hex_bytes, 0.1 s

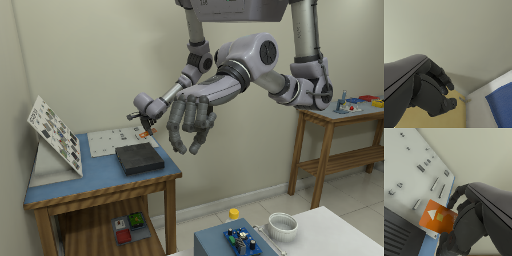R -208 489 1266, 23 96 13, -32 -5 95, 30, tips 15 16 108, 24 77 110, 5 45 65, -12 42 58, -28 40 53. L -8 194 440, -19 93 -32, 80 33 50, 14, tips 15 -32 124, 22 -62 125, 5 -61 126, -11 -40 66, -27 -37 60. Base. Camera 566, 0 34 94, 100 -1 0

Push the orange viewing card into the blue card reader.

7617398667E97647F1D89800800800800800800800800800800800800800800800800800800800800800D95800800800800800800800800800800800800800800800800800800
